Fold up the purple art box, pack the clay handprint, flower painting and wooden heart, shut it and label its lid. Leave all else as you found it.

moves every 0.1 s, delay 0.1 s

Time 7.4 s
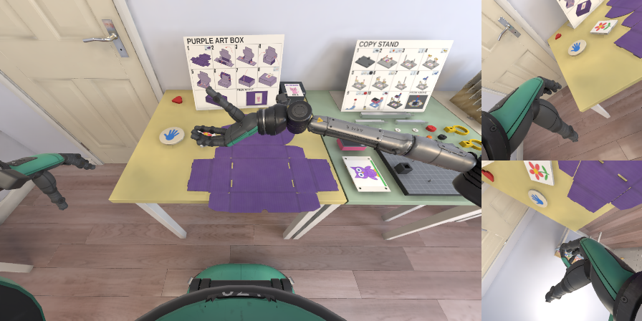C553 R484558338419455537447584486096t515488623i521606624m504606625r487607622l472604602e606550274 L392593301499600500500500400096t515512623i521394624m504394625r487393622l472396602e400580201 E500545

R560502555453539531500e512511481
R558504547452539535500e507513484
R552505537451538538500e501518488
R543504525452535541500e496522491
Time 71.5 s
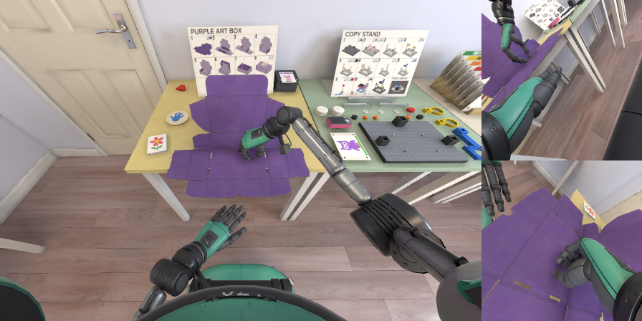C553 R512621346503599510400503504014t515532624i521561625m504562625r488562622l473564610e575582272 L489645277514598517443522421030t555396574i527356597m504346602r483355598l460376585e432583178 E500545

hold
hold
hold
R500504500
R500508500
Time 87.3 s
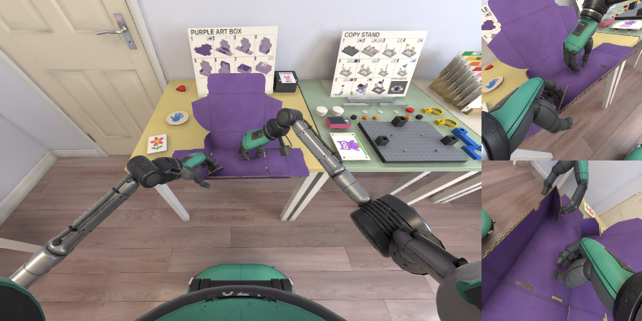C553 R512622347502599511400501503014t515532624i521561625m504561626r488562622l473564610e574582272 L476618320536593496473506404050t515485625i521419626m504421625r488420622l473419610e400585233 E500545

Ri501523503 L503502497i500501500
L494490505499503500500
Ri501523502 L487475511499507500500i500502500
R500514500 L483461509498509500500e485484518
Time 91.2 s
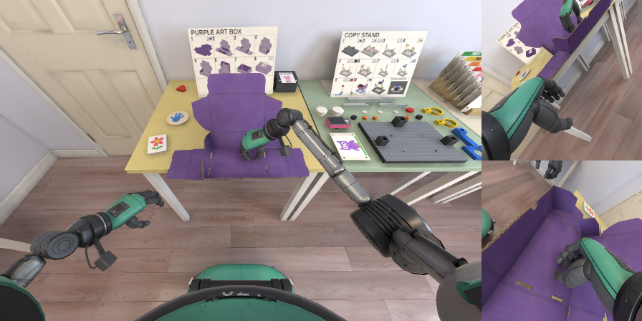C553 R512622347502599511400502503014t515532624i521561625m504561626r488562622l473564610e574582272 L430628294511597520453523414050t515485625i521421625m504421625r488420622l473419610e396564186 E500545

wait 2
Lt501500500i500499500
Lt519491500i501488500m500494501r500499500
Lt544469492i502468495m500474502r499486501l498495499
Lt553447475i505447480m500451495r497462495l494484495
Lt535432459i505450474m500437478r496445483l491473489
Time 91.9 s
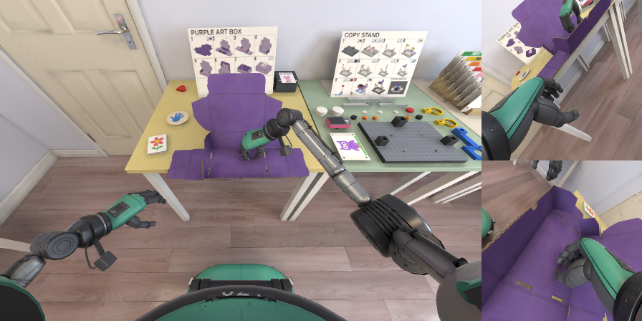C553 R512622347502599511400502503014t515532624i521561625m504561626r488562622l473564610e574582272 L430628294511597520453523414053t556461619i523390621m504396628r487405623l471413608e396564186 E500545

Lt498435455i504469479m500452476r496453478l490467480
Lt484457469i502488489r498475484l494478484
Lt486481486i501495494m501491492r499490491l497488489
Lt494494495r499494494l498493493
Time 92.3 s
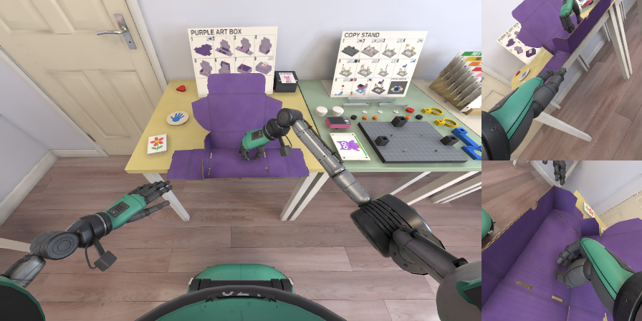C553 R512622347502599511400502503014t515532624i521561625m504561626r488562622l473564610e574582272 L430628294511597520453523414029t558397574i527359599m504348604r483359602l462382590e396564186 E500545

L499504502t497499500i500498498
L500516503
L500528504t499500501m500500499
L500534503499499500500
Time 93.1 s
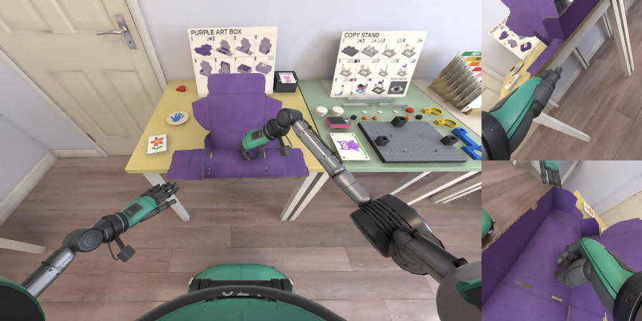C553 R512622347502599511400502503014t515532624i521561625m504561626r488562622l473564610e574582272 L430642304510597520454522414029t555396575i527357597m505347601r482355598l460377585e396574197 E500545

L493471517500511500500
L495465510500514500500m499501501
L499465512500516499500
Ri501521503 L504466517500518499500m499500501
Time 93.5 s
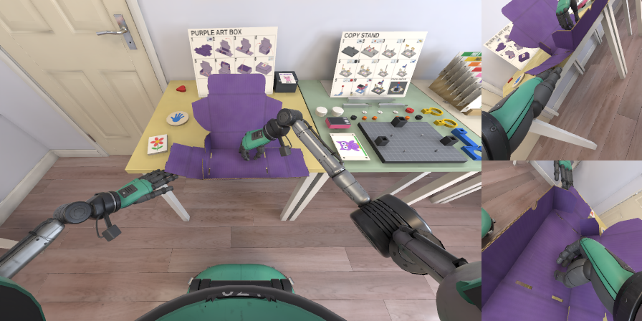C553 R512623347502599511400502503014t515532624i521561625m504561626r488562622l473564610e574582273 L428628310514598517438522424028t555396575i527357598m504348603r482355597l460377585e387567206 E500545

L509469520500519499500m500499499
L515473522500519500500
L519478524499518500500
L524483524499516501500
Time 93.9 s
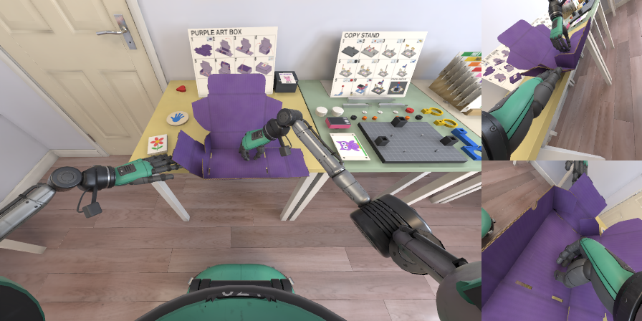C553 R512622347502599511400502503014t515532624i521561625m504561626r488562622l473564610e574582272 L434617318517598512420521444028t555396575i527358599m504347602r482355597l460377585e383565221 E500545

L527488523499514502500
L526494521499512502500i500498497
L521498518499510501500i500498497
L512500511
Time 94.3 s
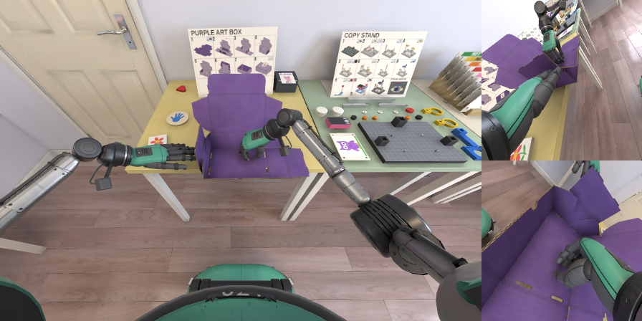C553 R512622347502599511400502503014t515532624i521561625m504561626r488562622l473564610e574582272 L443613325517598507411518458029t555396575i527356596m504347602r482355597l460377585e386570236 E500545

L500502502500500500500i501500500
L482504489501492499500i500501501m500499500
L467508479501485497500
L461517476501483497500
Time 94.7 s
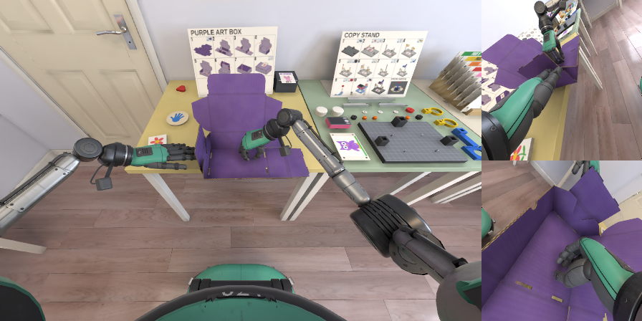C553 R512622347502599511400502503014t515532624i521561625m504561626r488562622l473564610e574582272 L438614321518598510416521450030t555396575i527357597m504346602r482355597l460377585e383566228 E500545

L465520481500485499500i500500501m500500499
L475501496499494501500i500499500m500498498
L486476512498503503500
L492461522498509504500m500498498
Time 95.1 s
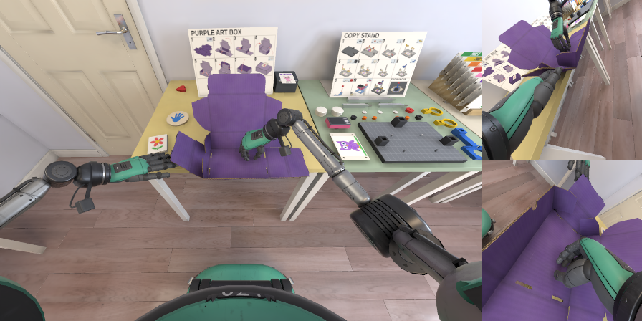C553 R512622347502599511400502503014t515532624i521561625m504561626r488562622l473564610e574582273 L428616317517598513422521442029t555396575i527356597m504347603r482355597l460377585e381562219 E500545

L495457525498511504500i500503502m500498497
L496455525498512503500
L496458523498511503500i500501501m500500499
L497475514498507502500i500497497m500501501
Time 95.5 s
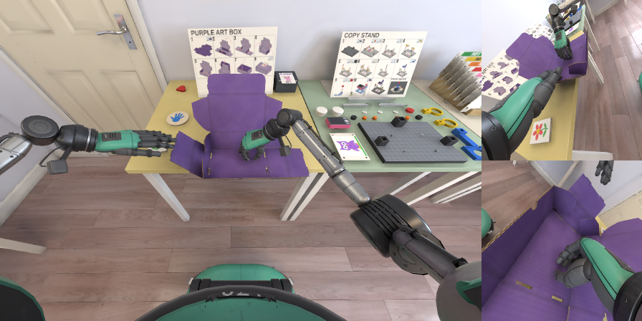C553 R512622347502599511400502503014t515532624i521561625m504561626r488562622l473564610e574582272 L425598326513599507413515454029t555396575i526359600m504345600r482355597l460377585e379557232 E500545

L499492506
hold
Lm500501501
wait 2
L500502503
hold
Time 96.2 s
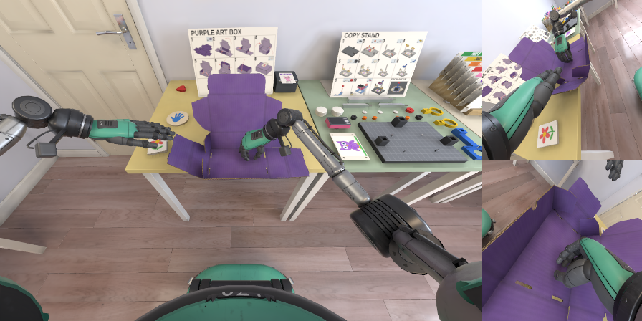C553 R512622347502599511400502503014t515532624i521561625m504561626r488562622l473564610e574582272 L425593328512599506411514457029t555396575i526356597m504347602r482355597l460377585e380557238 E500545

hold
Ll500499498
Ri501520503 Lt504503501i500502502
Lt520522513i498511511m500507507r501503503l500499499
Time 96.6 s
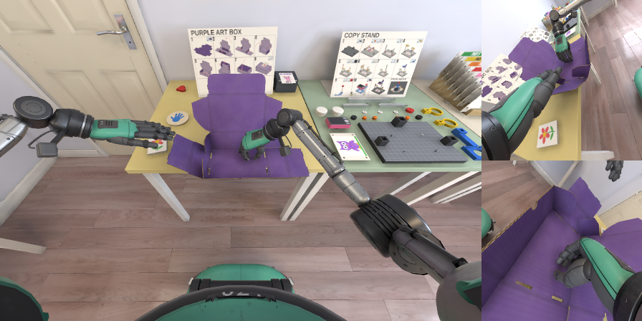C553 R512622347502599511400502503014t515532624i521561625m504561626r488562622l473564610e574582272 L425593328512599506411514457029t555396575i526356597m504347602r482355597l460377585e380557238 E500545

Lt521551532i496524521m500520516r502509509l502503504
Lt498579545i495532523m500538521r504524518l506510512
Lt453592539i497524516r504527518l509513513
Lt441572521i498516508m500524508r503527514l509513512
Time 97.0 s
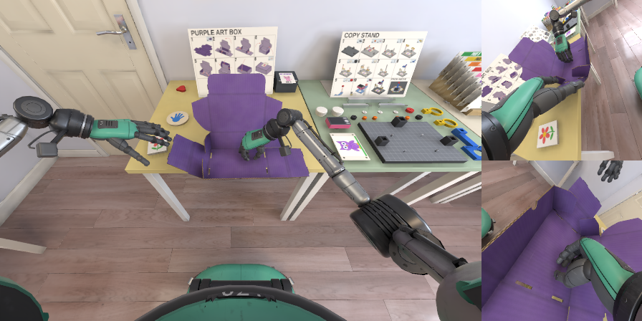C553 R512622347502599511400502503014t515532624i521561625m504561626r488562622l473564610e574582272 L425593328512599506411514457071t563469620i522387621m504380623r486376614l465385594e380557238 E500545

Lt454540504i499508503m500513502
Lt479518497m500508501r501510503l503506504
Ri501521503m500501499r500501500 Lt492502499i500501500m500505500
R501505499499501499500t500494500i500527502m500506499r500506500l500506500 L512497508499504502500t497494500i500504500m500507500r500508501l502506504e508512514
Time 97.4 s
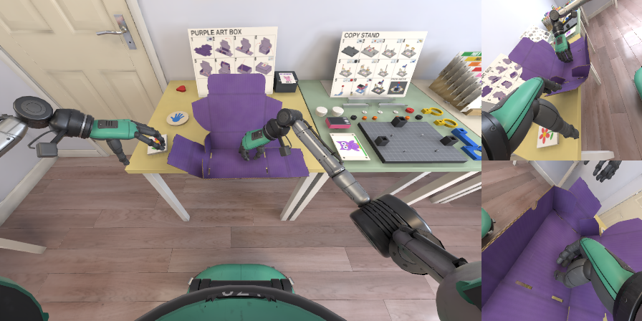C553 R512622347502599511400502503014t515532624i521561625m504561626r488562622l473564610e574582272 L425593328512599506411514457096t516510624i521399626m504393625r487393621l471395602e380557238 E500545

R503492499t500488500i500534500m500512500r500512500l501509500 L532490517499510504500t499486501i500508500m500512500r500512501l501509505e520522537
R515482498498505501500t500484500i500537497m500514500l500512500 L548485523499514506500t500487500i500508499m500513500r500513500e528521552
R535476498496512504500t500487500i500512497m500513500r500510500l500513500 L553484523499515506500t500488500m500513501r500512500l501507503
R547480494494516506500i500491500m500508500r500508500 L555490517500513505500t499489500i501506499m500512500r500512500l501508503
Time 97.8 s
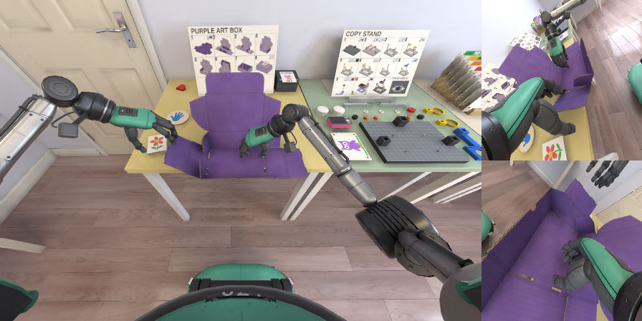C553 R519616345501600507401500512054t515518624i521599624m504575625r488574622l473576610e580582269 L442588335506600502404506473072t515495624i521408625m504407625r487407621l472404606e390564255 E500545

R546482495493517507500i500482501 L556498513503510504500t500486500i500511500m500512500r500512500l501507503
R537487498493517507500i500485501 L555505510504507503500t500487500i500513500m500512500r500512500l500511502
R527493501493516507500 L555506511505506502500t500489500i500512500m500512500r500512500l500513501
R520498503493516507500 L552511511505506502500t500491500i500512500m500512500r500512500l500512500
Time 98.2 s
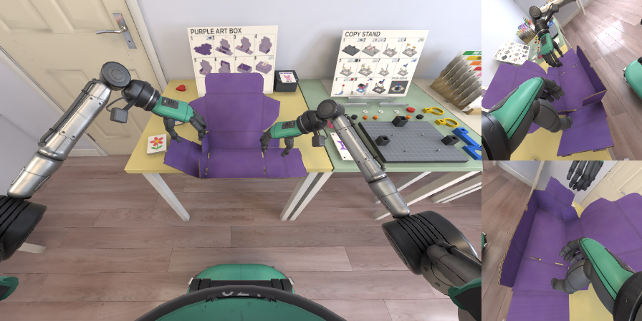C553 R535610344491600499407492536050t515514624i521580626m504579625r488579622l473581610e589582263 L465589341501600505401502485044t515481625i521421625m504422625r487422622l473417610e403567269 E500545

R519498504493517507500 L549518510504505502500t500492500i500512500m500512500r500512500l500510500
R519498504493517507500 L542529509503503503500t500491500i500512500m500512500r500512500l500511500
R519498504494516507500 L535539508502501503500t500500499i500501500m500501500r500505500l500509500
R519498504494516507500 L523543506501499502500t501491498i500505499m500503499r500505500l500509500
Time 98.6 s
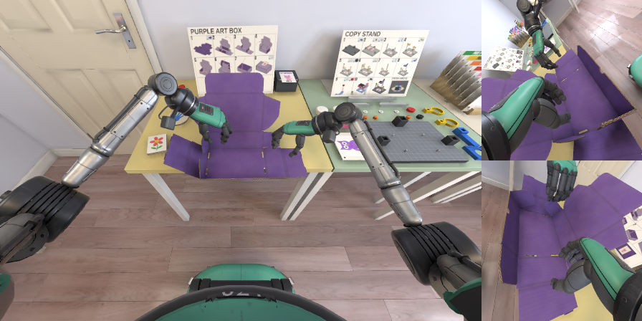C553 R542609346479597493420487558050t515514624i521579626m504579625r488579622l473581610e591584258 L482601346497600509401498490022t515472624i521434626m504435625r487435622l473430610e415571275 E500545

R519498503494517507500 L510542502501499501500t500499500i500503500m500503500l500501500
R519498503493517507500 L501541500t500498501i500505500l500504500
R519498503493517507500 L500540500t499499501i500503500
R518499504493516507500 L500530500t501489497i500506498m500503499
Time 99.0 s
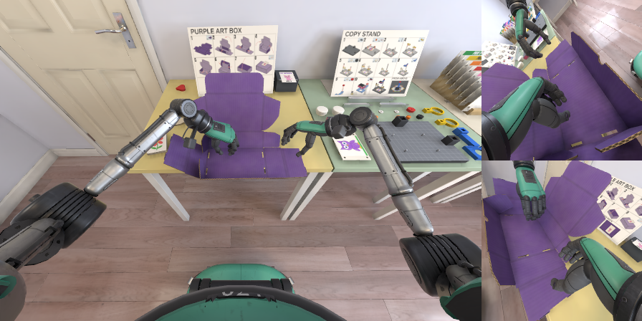C553 R550608347466594490438486577050t515514624i521579626m504579625r488580622l473581610e594585254 L485618347496599510401497489017t515470625i521437625m504438625r487438622l472435610e419576273 E500545

R516500505494516507500 L500514500t500498500i500501500m500501500
R512502509494517507500
R506505512493517506500 Li500498501
R502508515493516506500 L499500499
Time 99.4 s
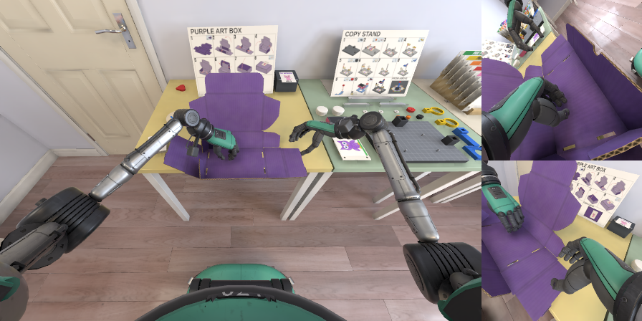C553 R555609351455589491460489591050t515514624i521579626m504579625r488580622l473581610e593586252 L485622347496599510401497489013t515467624i521439625m504439625r487438622l472436609e419577273 E500545

R501508517494516507500
R501508516494517507500
R501508516494517507500
R501508515494517507500
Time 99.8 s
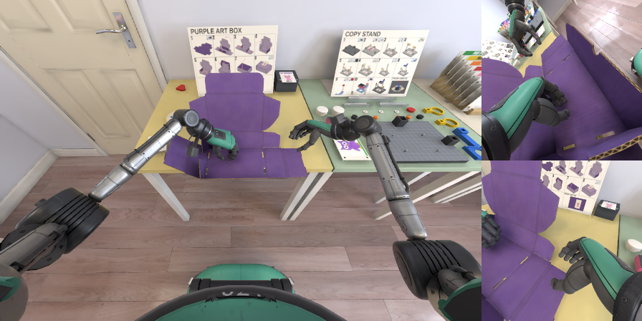C553 R555612358444583495484495599050t515514624i521579626m504579625r488580622l473581610e589587254 L485622346496599510401497489014t515468625i521439625m504439625r487438622l472436609e419577272 E500545

R501508515494517507500
R501506512495513505500
hold
hold
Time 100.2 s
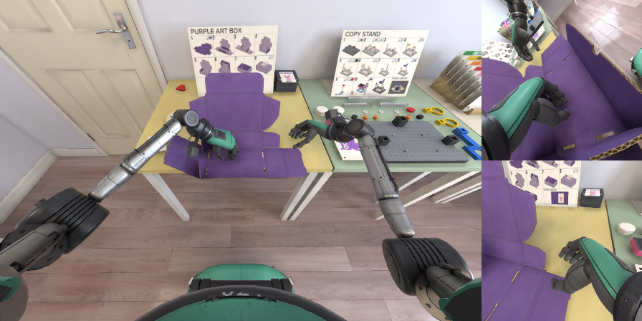C553 R555615363438578500502502600050t515514624i521579626m504579625r488580622l473581610e586588255 L485622346496599510401497489014t515468625i521439625m504439625r487438622l472436609e419577272 E500545

hold
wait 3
L500498498
hold
hold
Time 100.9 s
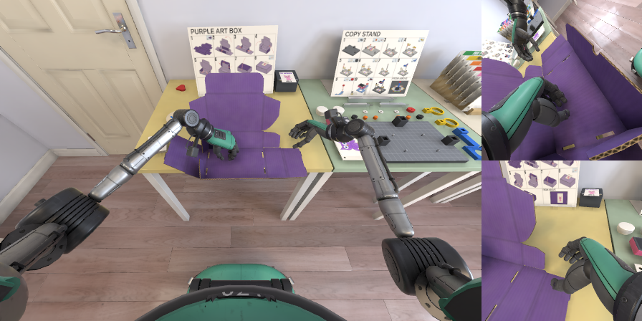C553 R555614363438578500501501600050t515514624i521579626m504579625r488580622l473581610e586588255 L485621346496599510401497489014t515468625i521439625m504439625r487438622l472436609e418577272 E500545

hold
L500501500
L500505500
L501508499
L501509499
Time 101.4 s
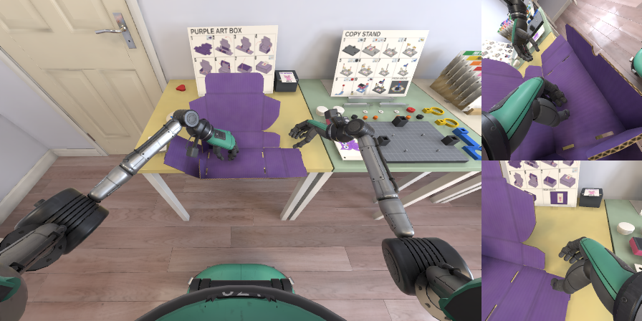C553 R555614363438578500501501600050t515514624i521579626m504579625r488580622l473581610e586588255 L485622346496599510401497489013t515468625i521439625m504439625r487438622l472436609e419577272 E500545

L499512499
L499513499
hold
Li501497502
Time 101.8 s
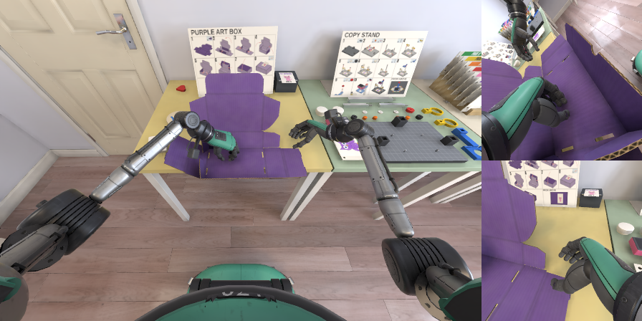C553 R555614363438578500501501600050t515514624i521579626m504579625r488580622l473581610e586589256 L486623347496599511401497489013t515468625i521441624m504439625r487438622l472436609e419578273 E500545

Li501496502
L498514499
Li501494502
R495501502 Lt500498499
R482503503501500499500 L498514499i501493502
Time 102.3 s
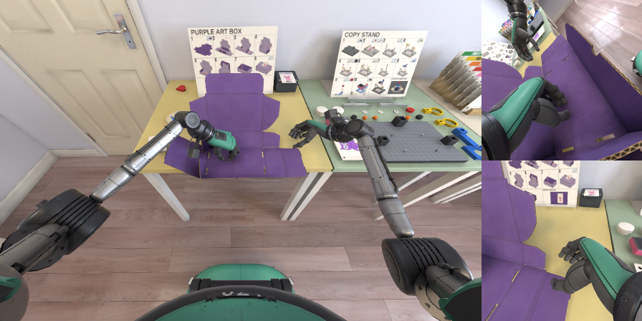C553 R554614363438578500501501600050t515514624i521579626m504579625r488580622l473581610e586589256 L486623347497599511401498489014t515469625i521442625m504439625r487438622l472436609e419578273 E500545

R470506504 L498513499
R465513503 L497512499t500497500i500492503
R468517502500501500500 Li500491503
R476514499 Li500490503
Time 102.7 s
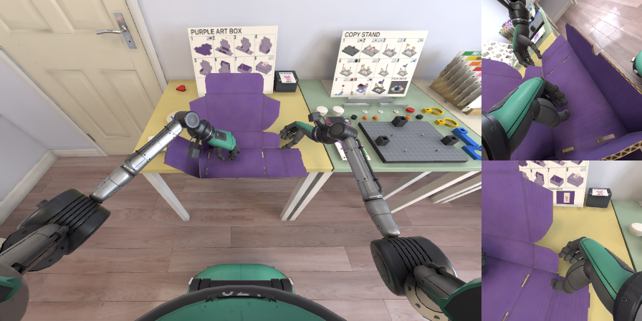C553 R541619364438579501502500600050t515514624i521579626m504579625r488580622l473581610e580591256 L486623347497599511401498489012t515467624i521442625m504439625r487438622l472436609e419578272 E500545

R485506494500503499500
R492497482499507497500 Lt500499500i501489503
R494491474499511496500
R491489474499516495500 Li501488503
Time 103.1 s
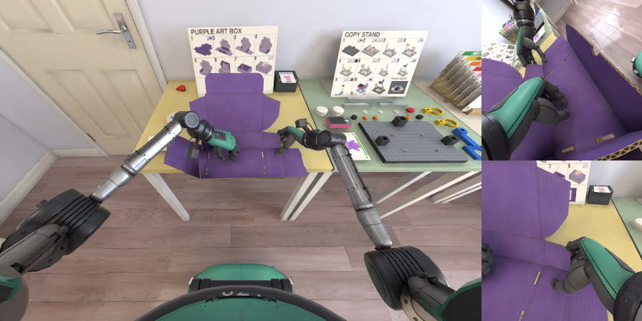C553 R537618357442581507511500599050t515514624i521580626m504579625r488580622l473581610e579595248 L486623347497599511401498489011t515467625i521442625m504439625r487438622l472436609e419578272 E500545

R487491478498518495500e479513474 L498512499i501487502
R483492482498519495500i500498499e478510482
R480493485497519494500e486505491 Li501487502
R476494487497519494500e491502501 Lt499501500i501487503
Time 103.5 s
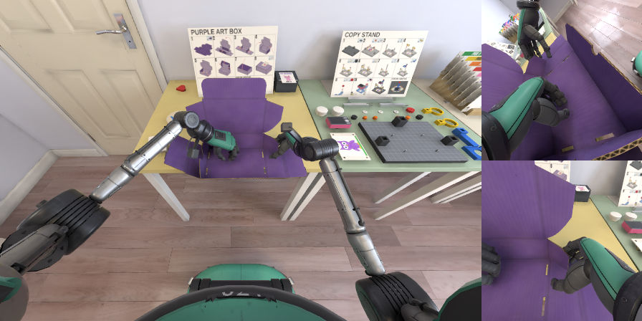C553 R531615349452586519538500593051t515514624i521581625m504579625r488580622l473581610e572599240 L485623347497599511401498489011t515465624i521440624m504439625r487438622l472436609e419578272 E500545

R473495492498519494500i500497500e490500510 Lt499502500
R468497498499518495500e486498518 Lt499503500
R464500504501517496500e484496525 Li501487503
R464504508503514497500i501497500e487494527 Lt500503500i501486503
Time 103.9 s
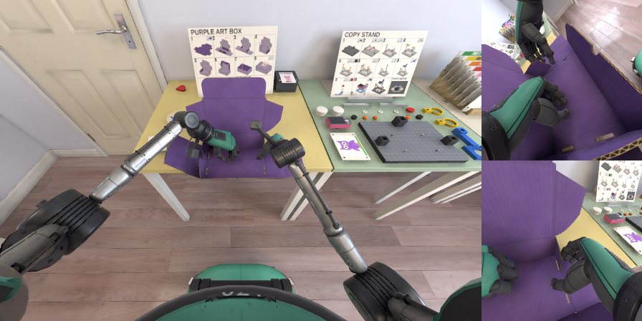C553 R519613347465589530561497579050t515514624i521580625m504579625r488580622l473581610e567598246 L485623347497599511401498489012t515467624i521440624m504439625r487438622l472436609e419578272 E500545

R469509511504509498500e491492526
R477512515505505499500e496492522 Li501485504
R484513516504502500500e499492518
R491510512502501500500e501494513 Lt501497499i500496501m500501499
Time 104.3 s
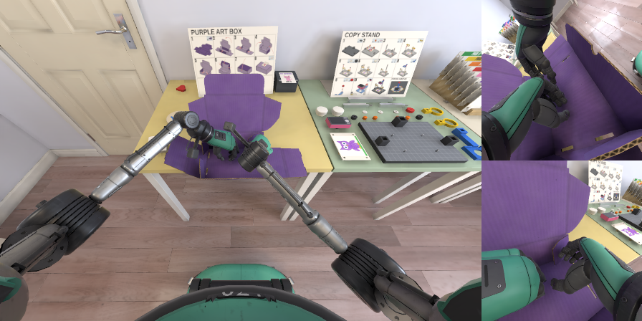C553 R509617352470587539568491572049t515514624i521577625m504579625r488580622l473581610e564596253 L485623347497599511401498489014t515469624i521440625m504439625r487438622l472436609e419578272 E500545

R498502506501499500500e506496508 Lt500499501i500497501m500499500
R506491499498494499500i500501500
R513480496496489499500e517498498
R516474500496485500500i499502500 Li500495502
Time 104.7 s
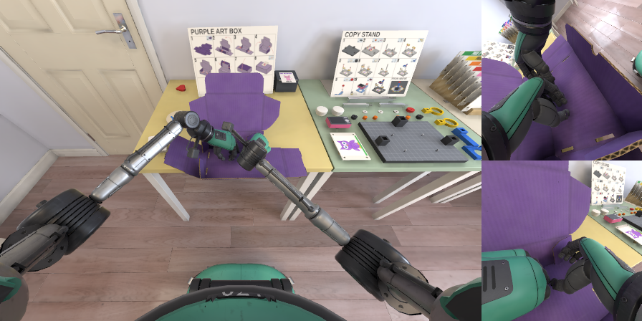C553 R510614353468588536563491577049t515514624i521577625m504579625r488580622l473581610e568594257 L486623347497599511401498489012t515467624i521441625m504438625r487438622l472436609e419578273 E500545

R517473505496482500500i499502500
R517473508496480500500i500502500 Li501494502
R517475504497480501500 Lt500502500
R520485487498480501500 Li501493502
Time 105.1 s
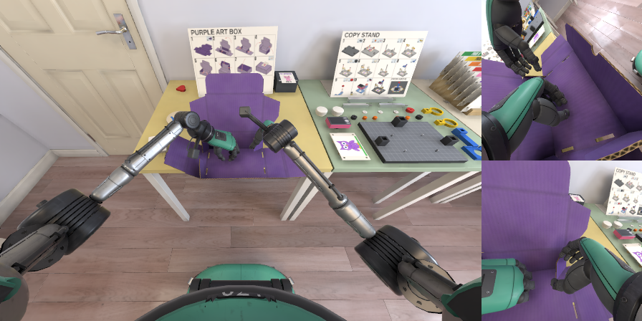C553 R517603354460589521540496592050t515514624i521579625m504579625r488580622l473581610e579589259 L486623347497599511401498489012t515467625i521441625m504438625r487438622l472436609e419578272 E500545

R522495471500480500500
R523500463501480500500 Li500492502
R523501462501480500500 Li500491502
R522501462500479500500e548476468
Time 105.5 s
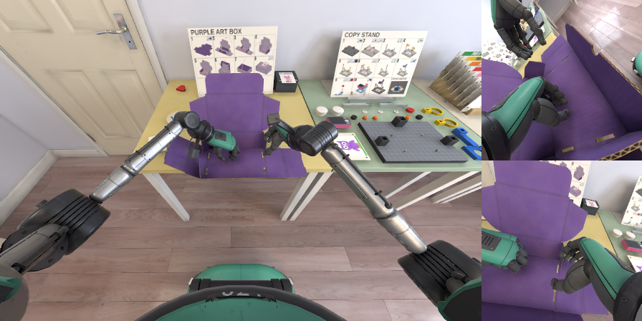C553 R526601339456589510512494599050t515514624i521580625m504579625r488580622l473581610e598585248 L486623347497599511401498489012t515467624i521441624m504438625r487438622l472436609e419578273 E500545

R519501467500482501500e542474473 Lt500502500i501490503
R511501482500490501500
R504501495 Li501490503
R500500501499499500500 Lt500502501i501489503
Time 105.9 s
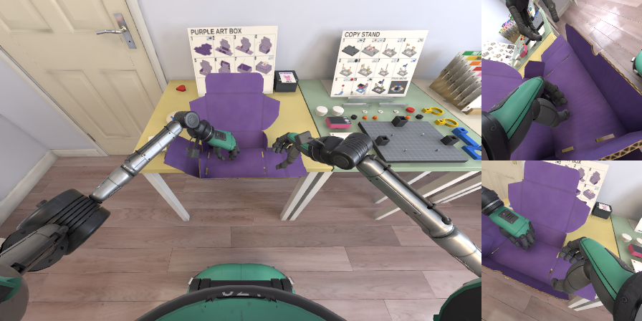C553 R531601330454589503495494600050t515514624i521580625m504579625r488580622l473581610e609578240 L486623347497599511401498489013t515468624i521441624m504438625r487438622l472436609e419578272 E500545

Li501488503
hold
Li501487503
hold
R500502503
R501503503 Li501486504
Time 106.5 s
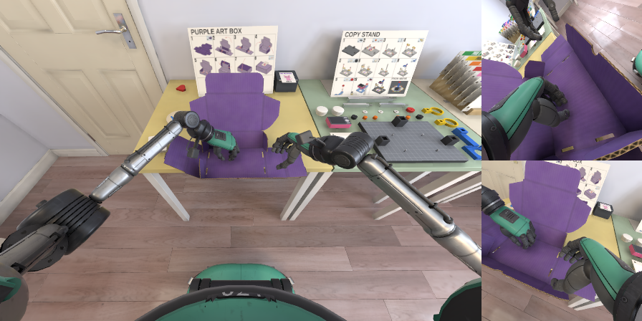C553 R531601330454589503495494600050t515514624i521580625m504579625r488580622l473581610e609578240 L485623347497599511401498489013t515467624i521441625m504438625r487438622l472436609e419578272 E500545

hold
hold
R500501502 Lt500500499i501485503
Lt500499500i501484503
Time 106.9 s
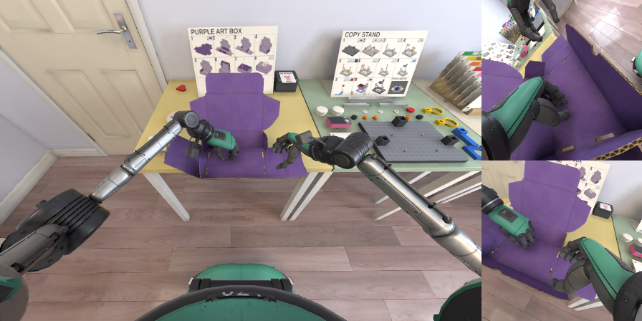C553 R532601330454589503495494600050t515514624i521580625m504579625r488580622l473581610e609578240 L485622347497599511401498489015t515469625i521441626m504438625r487438622l472436609e419578273 E500545

R505501493500496500500
R514501478501488500500 Lt500499500i501484502
R520502466501482500500 Li501483502
R520504462502480500500
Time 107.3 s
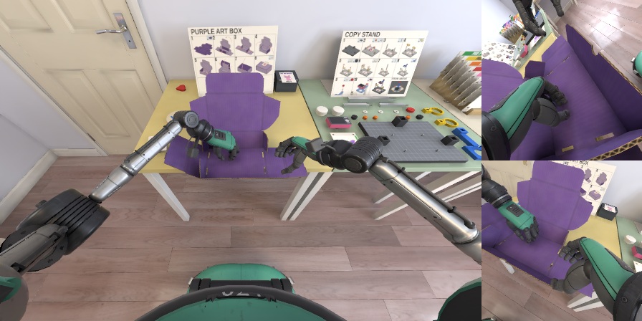C553 R537602321455589497480493598050t515514624i521580625m504579625r488580622l473581610e617569234 L485623347497599511401498489014t515468624i521440625m504438625r487438622l472436609e419578272 E500545

R517508462503480499500 Li501483503
R514511462505480499500
R509520468506484499500
R504534481507490499500 Li501483503
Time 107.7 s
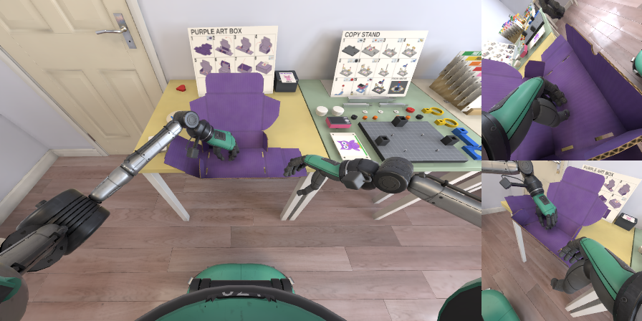C553 R542606306458590492455487588050t515514624i521580625m504579625r488580622l473581610e628547227 L485623347497599511401498489014t515468624i521439625m504438625r487438622l472436609e419578273 E500545

R502540497506495499500
R502536511504498500500
R501524521503499500500 Li501483503
R499511528
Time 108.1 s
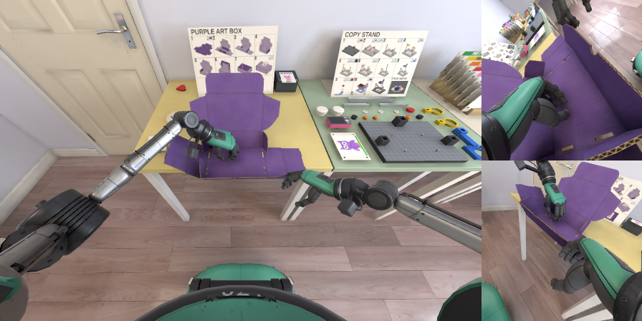C553 R543620308459591497451480585050t515514624i521580625m504579625r488580622l473581610e624559225 L485623347497599511401498489014t515468624i521439625m504438625r487438622l472436609e419578272 E500545

R497501532501501500500 Li501482504
R494493533500503499500
R487490530500506498500
R478490525500508497500
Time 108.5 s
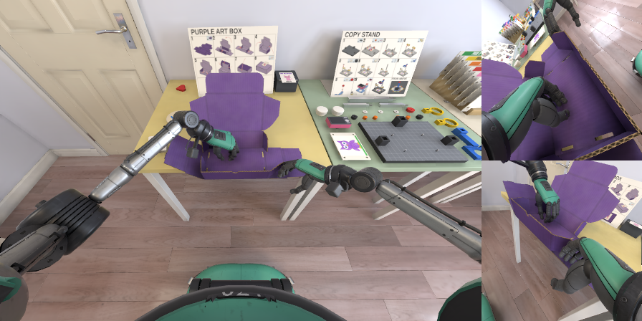C553 R540619321460592499454481587050t515514624i521580625m504579625r488580622l473581610e617569231 L485622347497599511401498489014t515468624i521440626m504438625r487438622l472436609e419577272 E500545

R470492516499508497500
R466493506498507496500 L500512499i501481503
R465497498496507496500
R467500493493506498500
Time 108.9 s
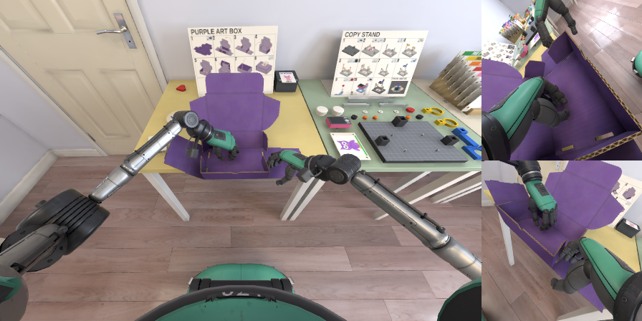C553 R527616324464593500463486592050t515514624i521578625m504579625r488580622l473581610e607580237 L485622347497599511401498489014t515468624i521440626m504438625r487438622l472436609e419577272 E500545

R472505489492505500500 Li501480503
R479508485492505500500
R488508486494504500500
R495505493i500500501 Li501480502
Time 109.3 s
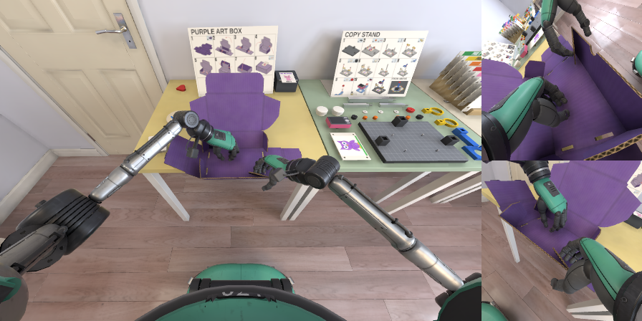C553 R518618318464593493470495595050t515514624i521580625m504579625r488580622l473581610e601586237 L485622347497599511401498489014t515468624i521440626m504438625r487438622l472436609e419577272 E500545

R502495501498498500500
R509480507498495500500
R516465507498492500500 Li502480503
R519455501497490500500
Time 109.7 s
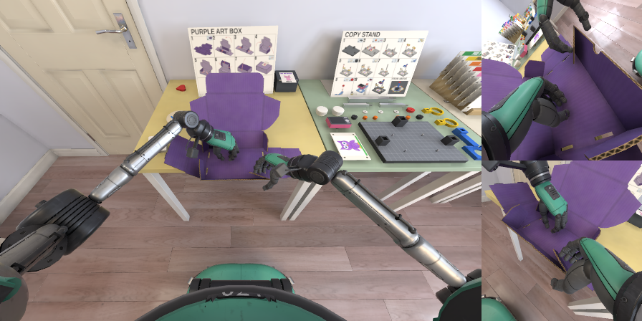C553 R521611319465593489464498593051t515514624i521580626m504579625r488580622l473581610e604583240 L485623347497599510401498489014t515467624i521439625m504438625r487438622l472436609e419577272 E500545

R528460495497491500500i500499499
R543476491
R554490489
R557494488e532462464
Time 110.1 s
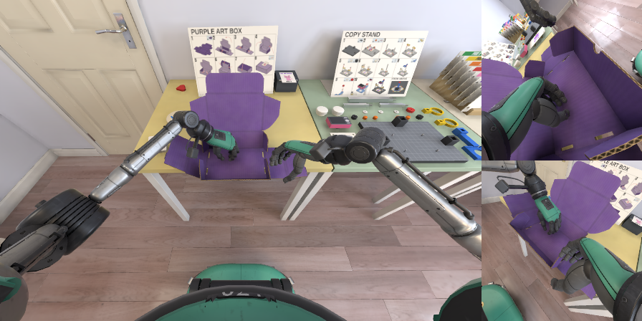C553 R537599315466593484457500590050t515514624i521579625m504579625r488580622l473581610e617570236 L485623347497599511401498489014t515467624i521439625m504438625r487438622l472436609e419577272 E500545

R544496491e522469472
R521498497 Li501480504
Lt500501500
R501501502
